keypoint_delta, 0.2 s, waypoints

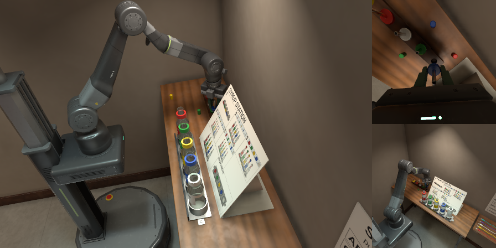R 47 793 1036, 0 100 0, 85 0 -53, 32. Base. Camera 892, -7 65 76, 99 11 0

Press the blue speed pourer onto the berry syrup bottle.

R497403489508499496492499506 B500500500
